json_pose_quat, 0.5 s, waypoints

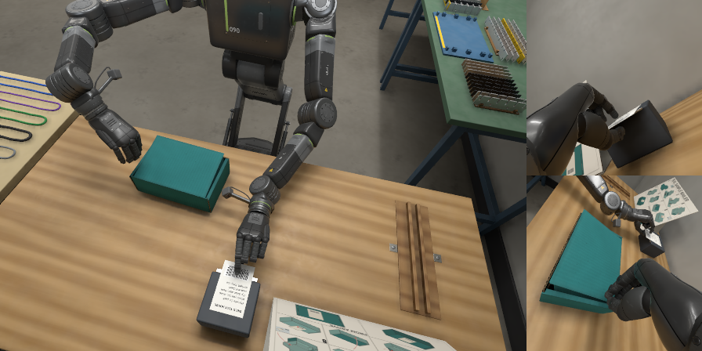R 572 -174 132, 0 0 -100, 29 96 0, 0, tips 14 43 122, 22 51 126, 4 50 125, -12 50 122, -28 53 109. L 780 200 78, 87 4 -50, -50 -2 -87, 7, tips 15 -32 124, 15 -64 125, 6 -44 74, -10 -40 66, -21 -39 60. Base. Camera 974 277 762, -56 -11 -82, -26 96 5
{"right": {"position": [0.572, -0.174, 0.132], "rotation": [0.000, -0.145, -0.989, 0.000], "gripper": 0.000, "thumb": [0.014, 0.043, 0.122], "index": [0.022, 0.051, 0.126], "middle": [0.004, 0.050, 0.125], "ring": [-0.012, 0.050, 0.122], "little": [-0.028, 0.053, 0.109]}, "left": {"position": [0.780, 0.200, 0.078], "rotation": [0.362, -0.626, 0.597, -0.346], "gripper": 0.007, "thumb": [0.015, -0.032, 0.124], "index": [0.015, -0.064, 0.125], "middle": [0.006, -0.044, 0.074], "ring": [-0.010, -0.040, 0.066], "little": [-0.021, -0.039, 0.060]}, "base": [0.000, 0.000, 0.000]}

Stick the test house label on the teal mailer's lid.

{"right": {"thumb": [0.015, 0.043, 0.122], "index": [0.021, 0.050, 0.125], "middle": [0.004, 0.049, 0.125]}, "left": {"gripper": 0.000, "thumb": [0.015, -0.039, 0.124], "index": [0.016, -0.058, 0.125], "middle": [0.006, -0.044, 0.075]}}
